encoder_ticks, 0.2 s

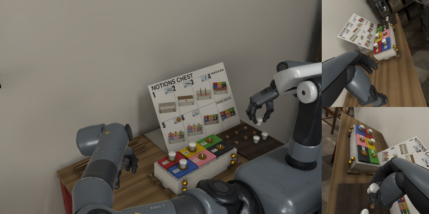R joints 89 107 -94 109 135 -55 -55, 500 -376 162, 0 0 -100, 50 87 0, 20, tips 16 26 123, 25 62 125, 6 63 124, -14 43 57. L joints 90 116 -83 136 125 -50 -28, 438 260 210, 1 0 -100, -52 85 0, 66, tips 17 -6 124, 27 -88 125, 6 -88 125, -13 -40 67. Torso joints 591. Base. Camera -333 623 936, 73 -47 -50, -54 -84 0
3064,3267,980,3291,3579,1421,1424,20,16,26,123,25,62,125,6,63,124,-14,43,57,3074,3370,1104,3596,3471,1475,1730,66,17,-6,124,27,-88,125,6,-88,125,-13,-40,67,591,0,0,2048

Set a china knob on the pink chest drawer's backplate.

3077,3221,1014,3290,3602,1360,1377,6,18,35,121,25,56,123,6,61,124,-13,43,57,3073,3368,1103,3594,3471,1475,1729,66,17,-6,124,28,-88,125,6,-88,125,-13,-40,67,591,0,0,2048
